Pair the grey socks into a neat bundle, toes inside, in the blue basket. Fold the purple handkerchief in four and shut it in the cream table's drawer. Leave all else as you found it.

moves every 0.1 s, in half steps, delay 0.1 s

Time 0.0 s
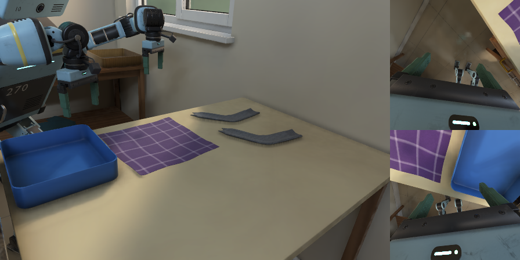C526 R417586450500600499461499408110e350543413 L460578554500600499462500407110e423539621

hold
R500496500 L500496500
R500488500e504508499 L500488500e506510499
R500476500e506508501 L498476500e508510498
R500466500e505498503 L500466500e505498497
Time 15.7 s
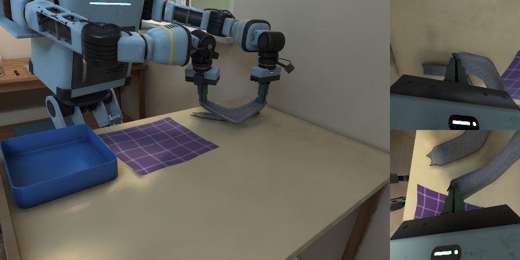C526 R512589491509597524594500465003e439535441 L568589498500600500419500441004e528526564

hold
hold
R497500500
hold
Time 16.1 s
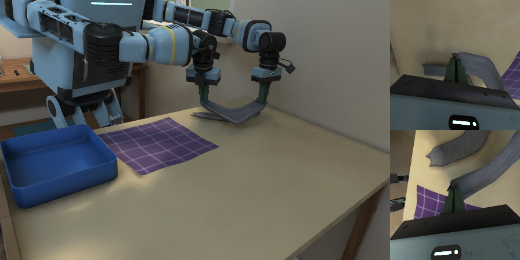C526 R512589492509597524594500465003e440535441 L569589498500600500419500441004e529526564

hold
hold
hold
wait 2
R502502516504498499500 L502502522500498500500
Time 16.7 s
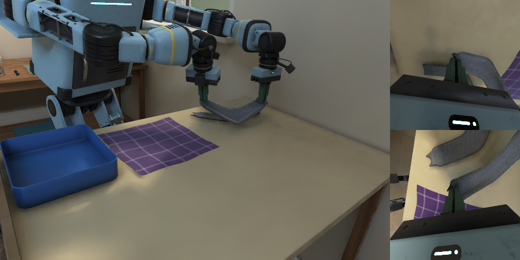C526 R512589492509597524594500465003e440535441 L569589498500600500419500441004e528526564

R505502535509496498500 L505504545500496500500
R508504552512494496500 L508506568500494500500
R509504562515494493500 L508506578500494500500
R509506562516494495500 L508508581500494500500
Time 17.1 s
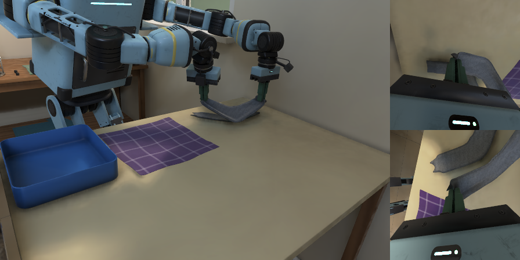C526 R513589498510595530595501468003e440537444 L569590507500600500420500439004e530527573

R509508559515494493500 L509512575501492502500
R506524546512494496500 L506526559
R504540530507496497500 L504542540
R501552520 L501552527500498500500e495514517
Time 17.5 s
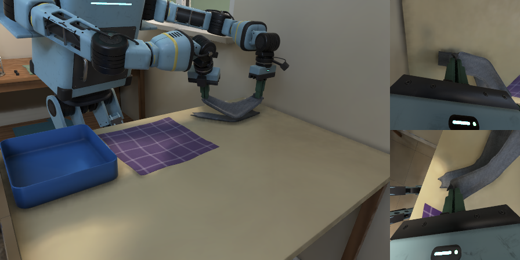C526 R515592511512591541596500472003e441542449 L571593523500600500423500436004e530528587

R497554518 L498554520e496514511
R496548521 L496550521
R495546522 L494546525
R496540524 L495538522
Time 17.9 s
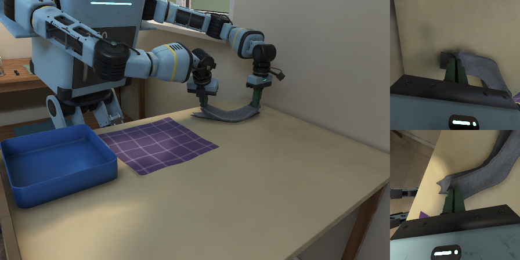C526 R514605516512590542596500472003e441549455 L571606529500600500424500435004e528533591

R496536524 L495534522
R497528518e501508514 L495528519
R496520514e502504509 L497522515
R499510508
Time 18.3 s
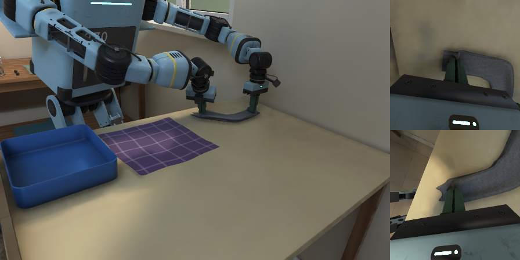C526 R513611520512590542596500473003e441551458 L570612533500600500424500435004e527535594

L500504503
hold
hold
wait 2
R502500499 L503500500
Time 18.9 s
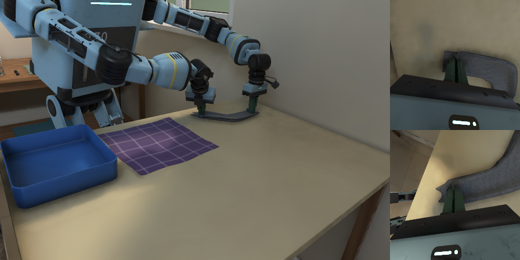C526 R513613521512590542596500472003e441551459 L569614534500600500424500435004e527535594

hold
hold
hold
R493498503500500500518 L505500503500500500516
R485498504501500502538 L512500508500500500536
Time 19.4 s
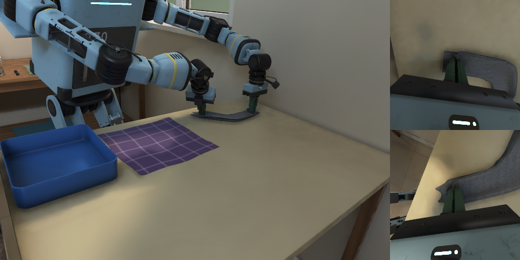C526 R513613521512590542596500472003e441551459 L570613535500600500424500435005e527535594

R483500504 L514498512
R482496507 L513494510
R488478504 L508474507
R494454499 L500452503500502500503
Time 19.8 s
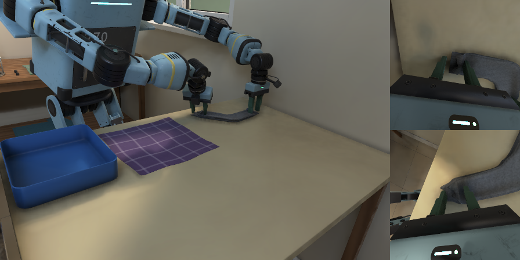C526 R509612522512590542596500472041e439552456 L572612537500600500424500435040e527534595

R490432490497500500500 L483434498500508500500
R477424478493500503500 L463430492499516498505e502464529
R457426453487498506500e494452441 L432440485500532497500
R436436433482498507500e483452427 L404458479500544497505
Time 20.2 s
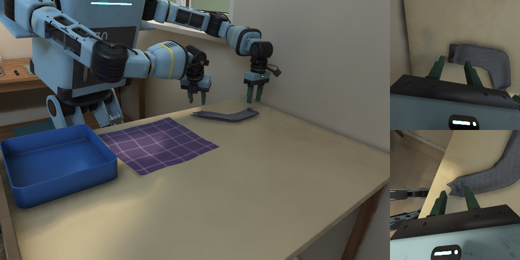C526 R507599520512591540596500472041e440546450 L569600536501600499420500440048e527529600

R422452419478500507500 L389478476500550497500
R417464413476500509500 L383490476500552497505
R414476408476500509500 L382498474502552499500
R412480406476500509500 L382504474503552498500
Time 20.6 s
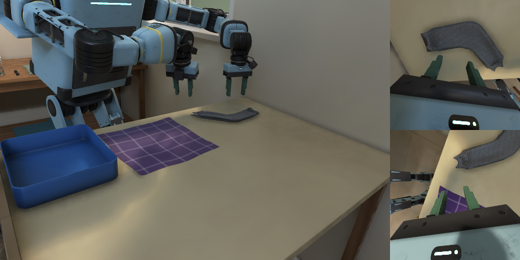C526 R492587503508597525596499472041e434537434 L546593531504600499404503473058e526526605

R411482405476500509500e446464433 L382512474502552496500
R414482408476498509500 L388516475500550497500
R426486421481498508500 L406520478502542499500
R443490438485500507500 L429522485502532499503
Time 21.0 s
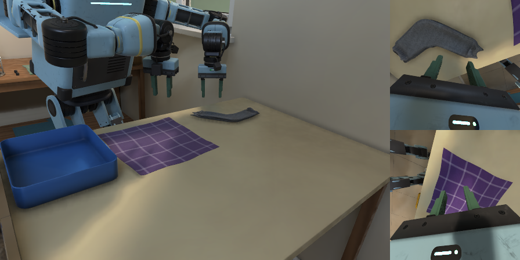C526 R473582482503600507596499473041e422530419 L520595524506600498401507512058e527529601

R470494465491500505500 L461514493500518500500
R491498489 L489504499500506500500e502496493
hold
hold
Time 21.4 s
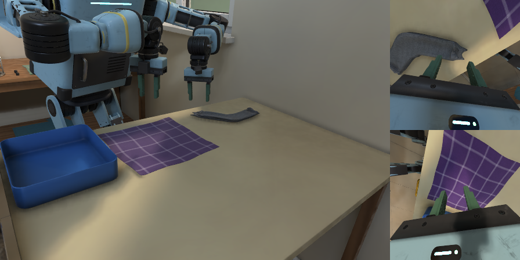C526 R465581474501600500596499473041e416528414 L510598522507600498404507527061e527532596

hold
hold
L499528496
L501554492
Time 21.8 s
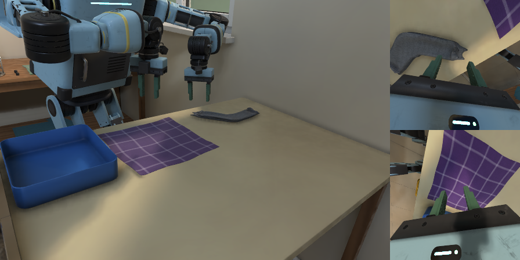C526 R465581474500600500596500473041e416528414 L510601522507600498404507527061e527532596

L501558492
L501550494
L499544498
L500536500
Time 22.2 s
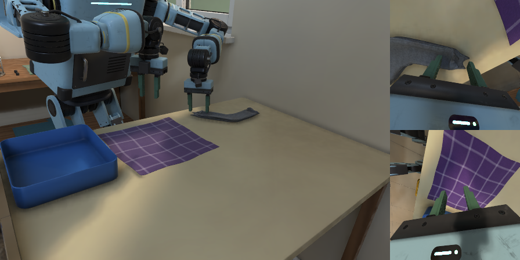C526 R465581474500600500596500473041e417528414 L510611521507600499404507527061e527537594

L500522500
L503512500500500500480
R500502500 L509512498
L517512496500500500460
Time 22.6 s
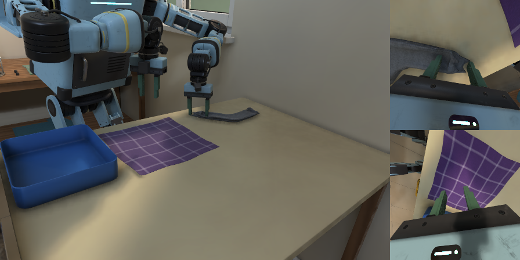C526 R465581474500600500596500473041e416528414 L511614520506600498404506527047e526539593

L525512496
L523510497502500499467
L519512498
L516512498
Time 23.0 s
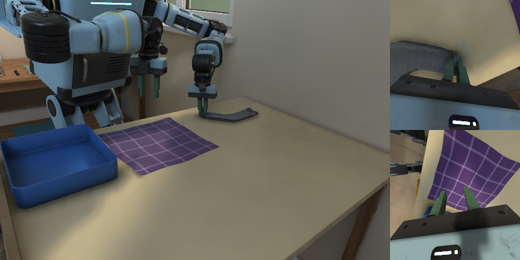C526 R465581474500600500596500473041e416528414 L515614519507600498404507528006e526539593

L514512499500498500500
L508512501
hold
hold
L507496502505500509500
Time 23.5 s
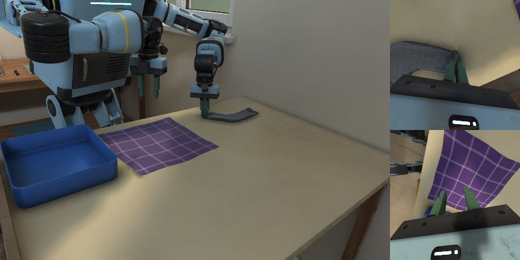C526 R465581474500600500596500473041e416528414 L517614518507600498404507527005e526538593

L512478503507500518500e506480498
L523462500507494525500
L532456498507488531500
L537464496506480536500
